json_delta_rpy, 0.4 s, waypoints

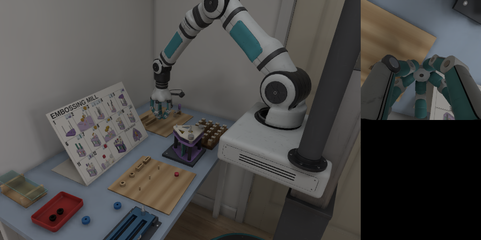R 623 -126 109, 0 -1 -100, 41 91 0, 20, tips 0 -18 146, 18 -6 147, 12 15 146, -10 14 147, -16 -6 146. Base. Camera -65 792 686, 47 -75 -46, -83 -55 5

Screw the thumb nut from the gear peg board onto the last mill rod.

{"arm": {"position": {"x": -51.3, "y": 28.6, "z": 49.2}, "rotation": {"roll": 0.4, "pitch": 0.4, "yaw": 43.9}, "grip": 0.03, "thumb": {"thumb_x": 0.0, "thumb_y": 10.8, "thumb_z": -5.6}, "index": {"index_x": -16.1, "index_y": 5.9, "index_z": -9.1}, "middle": {"middle_x": -9.6, "middle_y": -12.8, "middle_z": -8.4}, "ring": {"ring_x": 10.3, "ring_y": -14.5, "ring_z": -9.5}, "little": {"little_x": 14.2, "little_y": 4.9, "little_z": -8.6}}, "base": {"forward": -0.1, "left": 0.1, "turn_left": 0.0}}
